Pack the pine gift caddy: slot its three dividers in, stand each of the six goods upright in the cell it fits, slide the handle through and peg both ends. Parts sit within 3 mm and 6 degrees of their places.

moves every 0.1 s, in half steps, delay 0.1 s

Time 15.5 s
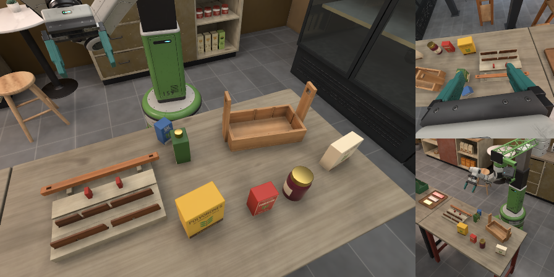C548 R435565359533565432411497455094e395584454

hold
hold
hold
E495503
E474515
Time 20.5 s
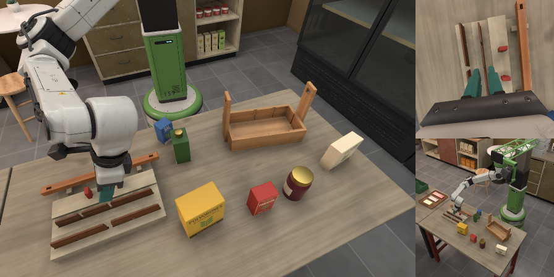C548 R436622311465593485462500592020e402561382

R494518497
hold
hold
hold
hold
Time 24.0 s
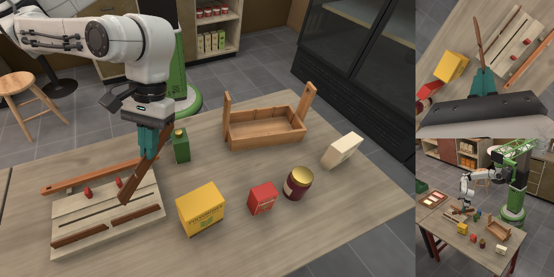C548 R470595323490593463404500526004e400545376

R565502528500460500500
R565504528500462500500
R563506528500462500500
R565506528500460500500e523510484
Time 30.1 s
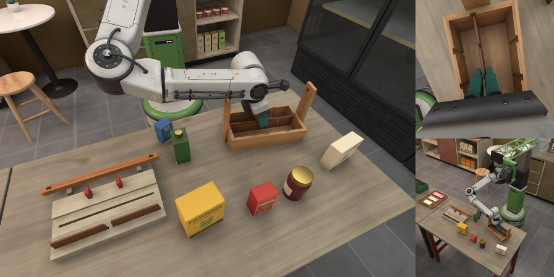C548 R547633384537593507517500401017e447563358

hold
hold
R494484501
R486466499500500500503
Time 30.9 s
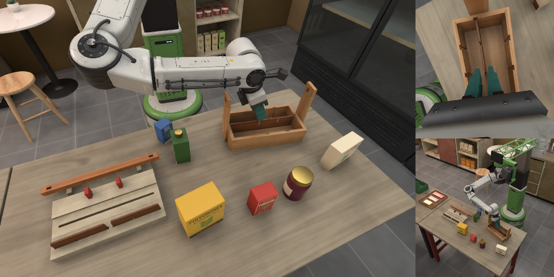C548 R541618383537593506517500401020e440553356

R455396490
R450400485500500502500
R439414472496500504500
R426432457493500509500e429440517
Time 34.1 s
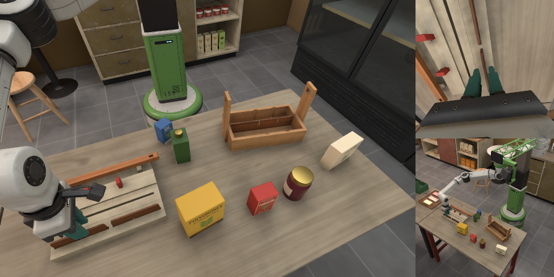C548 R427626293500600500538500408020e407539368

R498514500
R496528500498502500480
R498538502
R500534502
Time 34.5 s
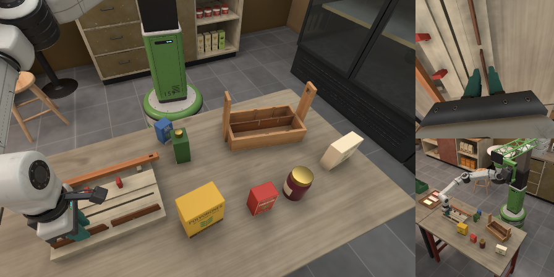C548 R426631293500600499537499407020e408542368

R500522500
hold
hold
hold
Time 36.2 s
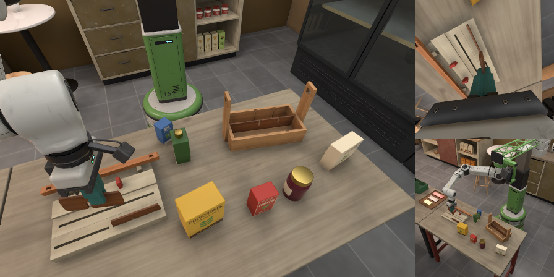C548 R447603302498599485510485402004e399518373

R576486533475528490500
R578490533477528488500e507492493
R580494536481528486500
R582498538484528481500
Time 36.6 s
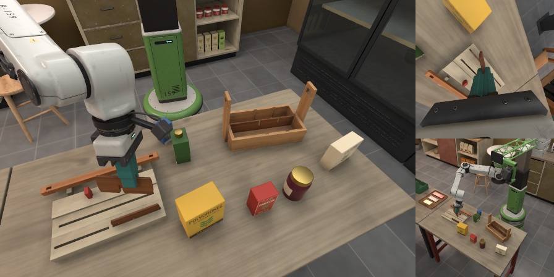C548 R463600309500595468488468406004e400516372

R588502542490530479500
R591504543496530478500
R593506545500530478500
R591506547504530478500
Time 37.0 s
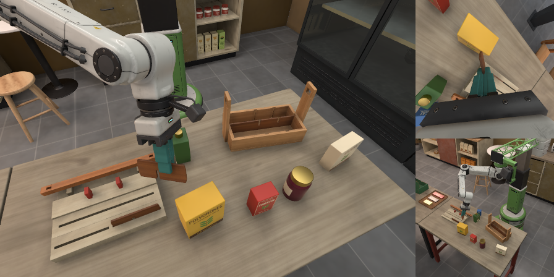C548 R482601318506592461464466413004e406521367

R593506549506530477500
R593508547508530479500
R593508547510530479500
R591506547510530479500
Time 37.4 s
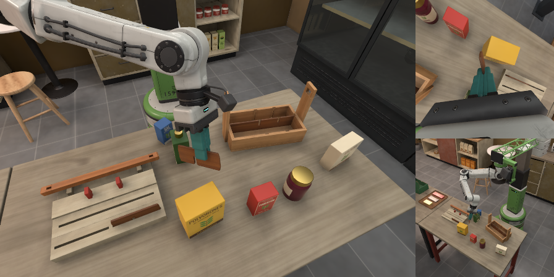C548 R501602328512592463441477423004e416530361

R587506550514530483500
R585508548519530488500
R581508546524528494500
R577508547526528497500
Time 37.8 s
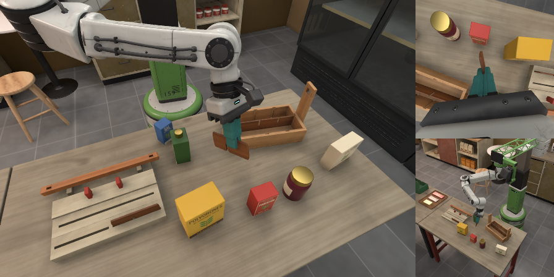C548 R520604338515594471423493436004e431539355

R573506547526528499500
R569506550524528504500
R566506554523528506500
R562506558521528508500
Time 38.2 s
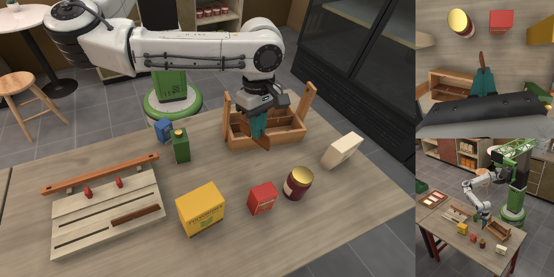C548 R535605348510599486412502453004e449544351

R555504567519528510500
R544504578515528511500
R520508586511526507500
R500514584506522503500
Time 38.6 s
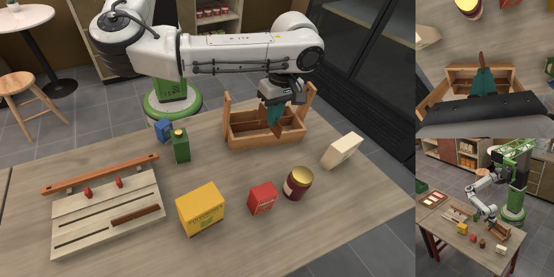C548 R546607363502600498404501472004e464547351

R491530571504516502500
R491546553502510502500
R495548529
R497538512
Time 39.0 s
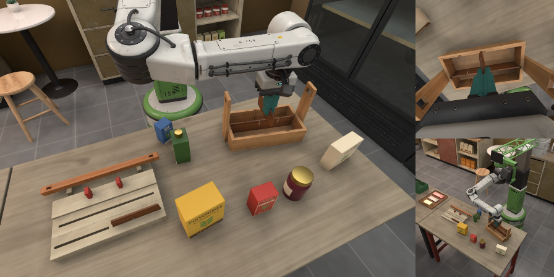C548 R545614377500600500401500483004e465554353

R500520502
R500506500
hold
hold
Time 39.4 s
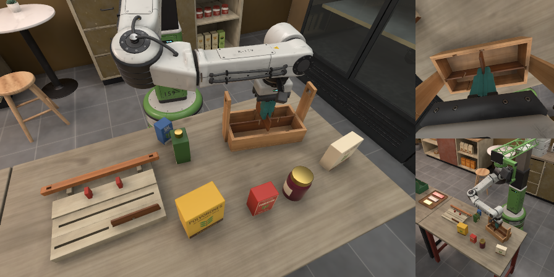C548 R545618377500600500401500483004e465555354

R498506502
R498514504
R498518502500502500500
R500518500
R500522500
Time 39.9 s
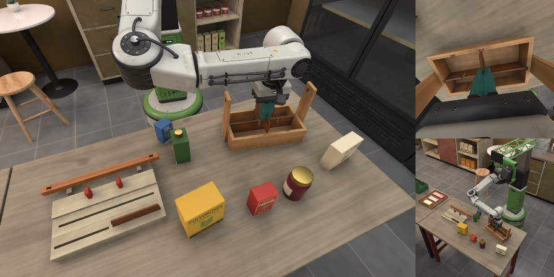C548 R544621378500600500401500484004e465557354

R500524502
R500530502
R500534500
R500534500
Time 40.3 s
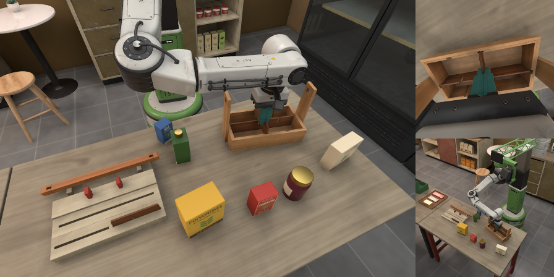C548 R544627378500600500401500484004e465560356

R498530500e499520508
R500522500e499518506
R500514500
R500508500
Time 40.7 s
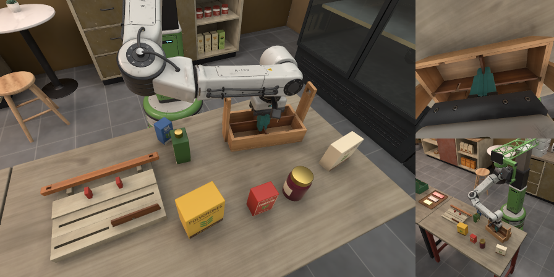C548 R544633378500600500401500484004e465563357

hold
hold
R500502500500500500513
hold
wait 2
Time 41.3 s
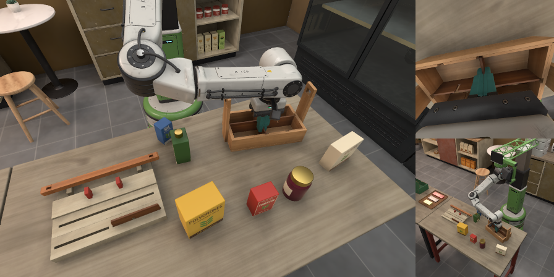C548 R544633378500600500401500484004e465563357

hold
hold
hold
hold
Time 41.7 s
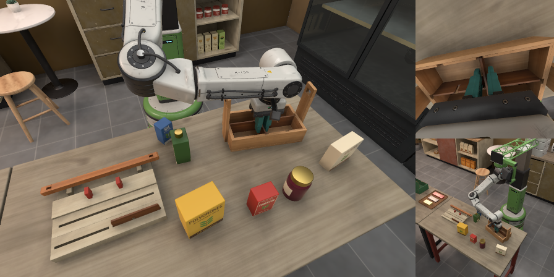C548 R544634378500600500401500484017e465563357

R500482502
R498462500500498500503
R493434495500496500500
R487416487498494500500
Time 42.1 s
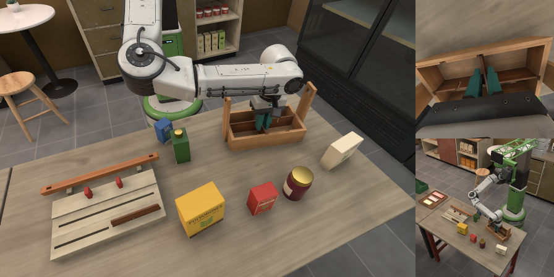C548 R544628378500600500402500483017e464559355

R469416473494484497500
R454426458489474493500
R447446453485470491500
R449464453481468490500
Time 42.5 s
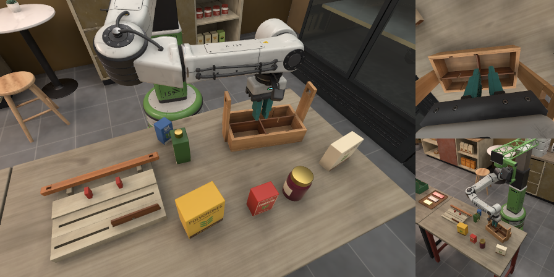C548 R537612371504600494405502469020e453548352

R449476453479468490500
R447482451477470490500
R445488451477470494500
R443490449476470496500
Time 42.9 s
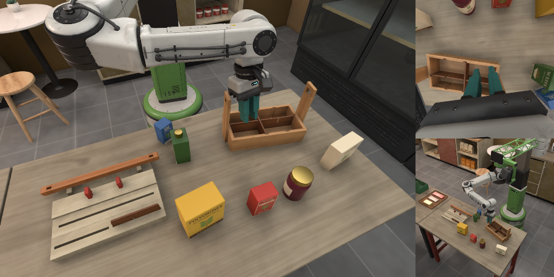C548 R526607361514597481414502448020e435541354

R441492447476468502500
R436496446479468508500
R432498444481468512500
R428500443483470516500
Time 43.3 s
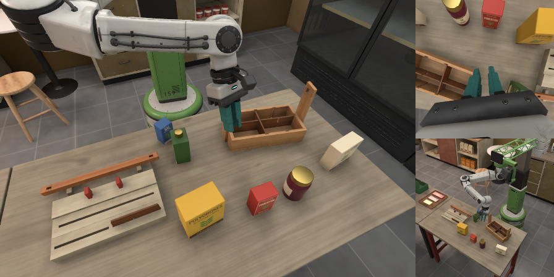C548 R513606350517593469429490430020e421532358

R428502443488468519500
R428502443490468521500
R426502441492468521500
R424502441494468521500
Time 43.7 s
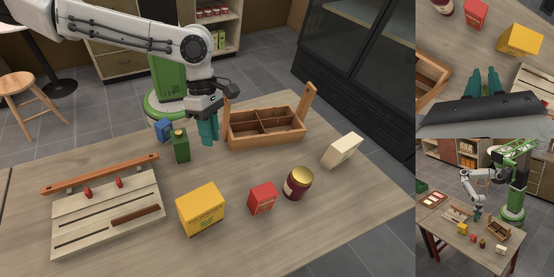C548 R497606337512592464450474418020e412522363

R424502443496466518500
R427502447502464516500
R433504452509464509500
R441504455514466503500
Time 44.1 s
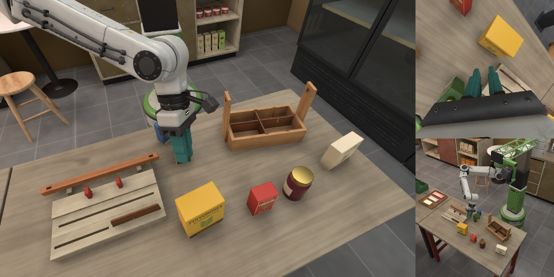C548 R481607326509594466476469408020e404515369

R448504463518466496500
R457502468521468492500
R461504472521468490500
R461506472521468488500
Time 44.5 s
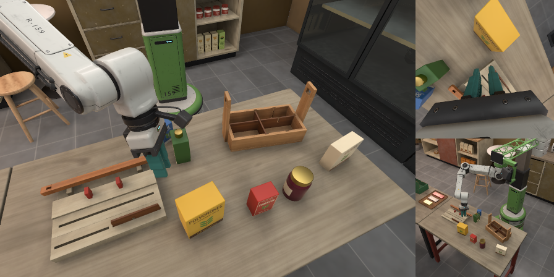C548 R471608318518597482497483402020e399519374

R459508472521466484500
R459510470519466484500
R454520464515466487500
R452530460513468489500
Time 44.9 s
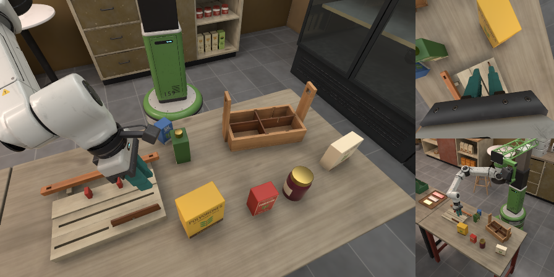C548 R462610312531595502520496402020e398531374

R458548464509474491500
R473558472505480493500
R491556487502488498500
R502542496
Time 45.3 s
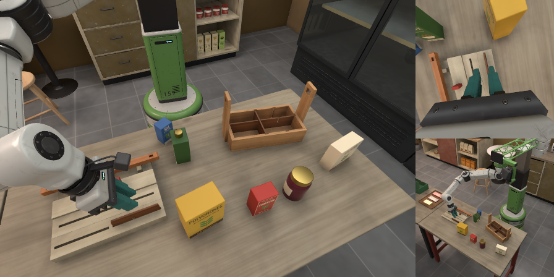C548 R454620305536592514537500407020e406542370

R504522500
R502508502
hold
hold
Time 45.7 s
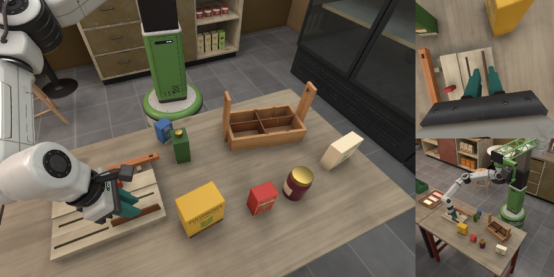C548 R455624305535593514537500407020e406544370

R502508500
R506518501500500498500
R510528503
R513534505500500500480
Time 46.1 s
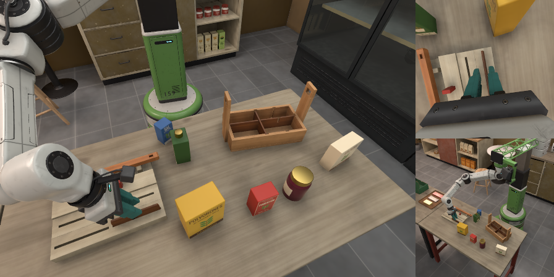C548 R456627305536592514537500407020e408546370

R513532505
R509522505
R504512504
hold
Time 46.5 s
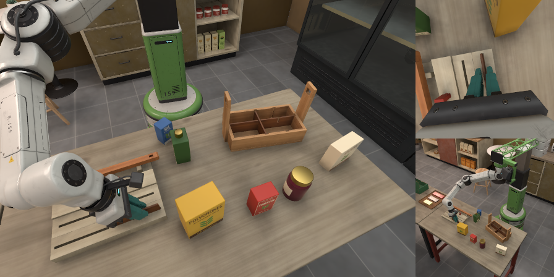C548 R458633306535592514537500407005e409549370

hold
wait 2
R500488500
R500470500
R500450500
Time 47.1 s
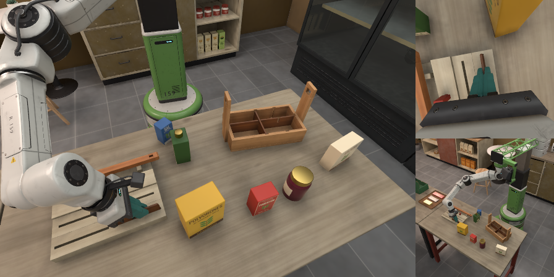C548 R458631306535592514537500407004e408547370

R504438502
R513418505500502500500
R523404510500508500500
R538406516498518502500
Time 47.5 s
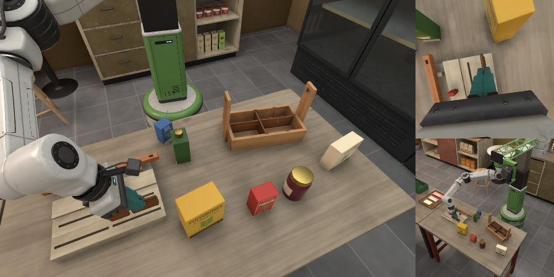C548 R460616306535593513536500407004e404537370

R550418519494526503500
R556438521488530505500
R554458519485532508500
R554474519483534510500
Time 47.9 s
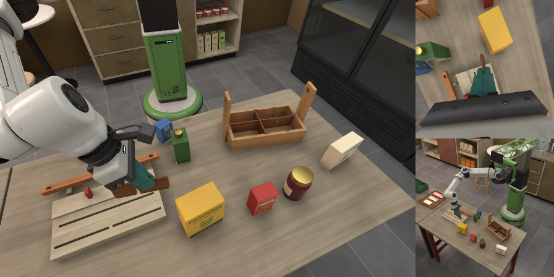C548 R470601310533594501518494402004e400525372

R554482517483534510500
R552486517481532508500
R550490517481532508500
R552494519481532508500
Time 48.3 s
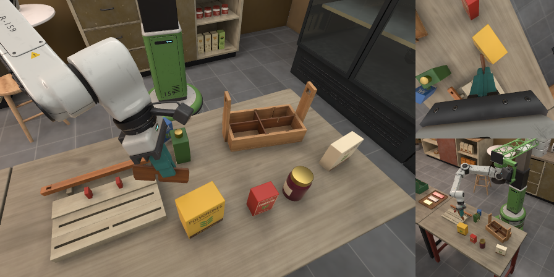C548 R481598314525595481495481402004e404512369

R554498521483534508500
R561498524484534504500
R567498532490536497500
R576500539497536490500
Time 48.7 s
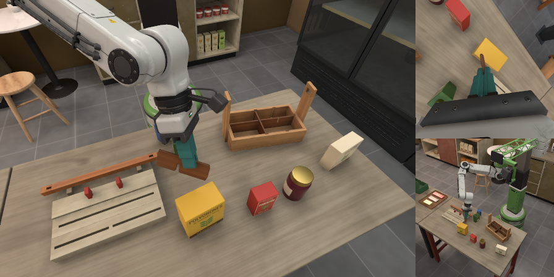C548 R494597319515592465473469409004e418504361

R583502546503534486500
R585502552506532481500
R584500556508532479500
R580502559510532479500
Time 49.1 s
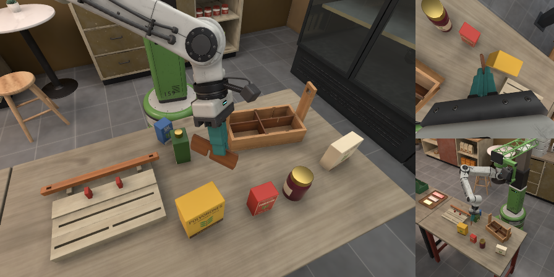C548 R511598328516591463448476418004e429509355

R580502563512530479500
R579502565514530479500
R575502567514530481500
R573502571514532483500
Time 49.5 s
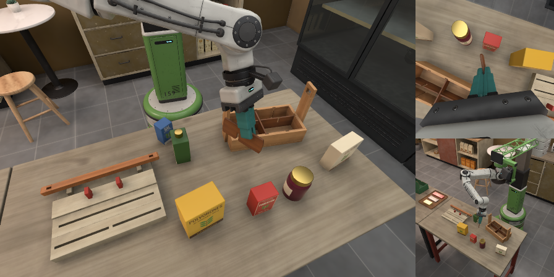C548 R528598341522592467428492431004e439517351

R571502573513532487500
R565504574509536491500
R561504572504538496500e606522490
R557508571500538502500e618518495
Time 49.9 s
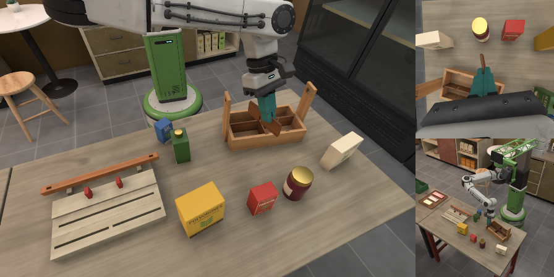C548 R543599357522592468413504451004e458524347

R555514567498538504500e627524506
R555526569499536506500
R555538571498530504500
R548552560498522502500
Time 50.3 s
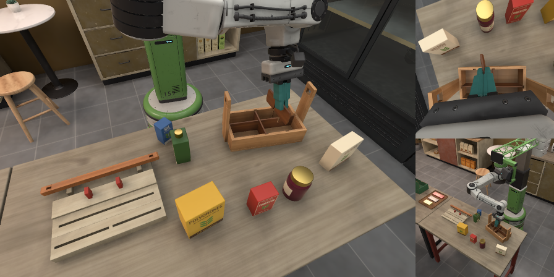C548 R555603371510593463403501475004e484531350

R536564545498512500500
R521558526500504500500
R509542511
R502520502
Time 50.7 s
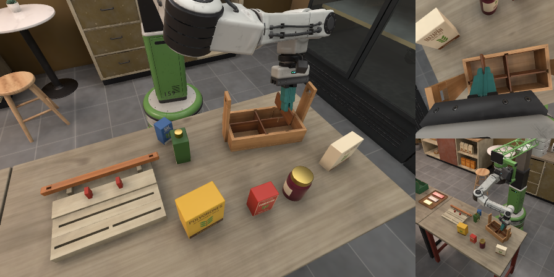C548 R561615379506592462401500483004e494540354

R500506502
hold
hold
R500506500500502500500
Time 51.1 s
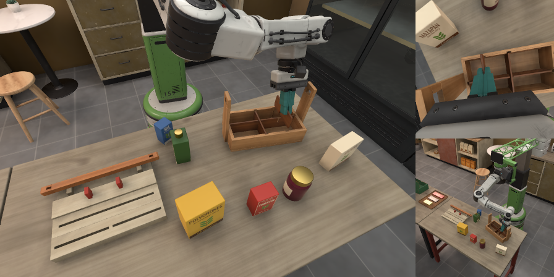C548 R562617380507592462402500483004e494540354

R500514500
R500518500
R500518500
R498522502
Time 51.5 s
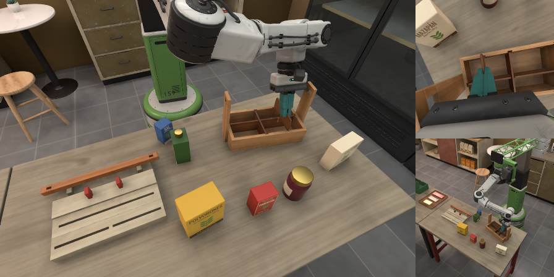C548 R562620379506592462401500484004e494542355

R498524502
R500530500
R500536500
R500534500
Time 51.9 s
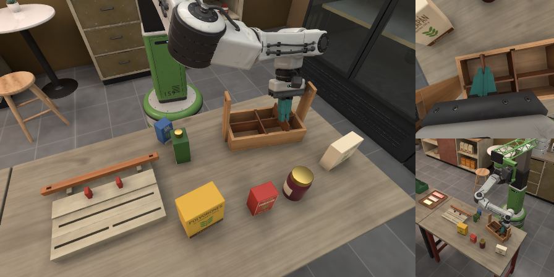C548 R562627380506592462401500484004e494546356

R500528500
R500520500
R500516502
R500508502
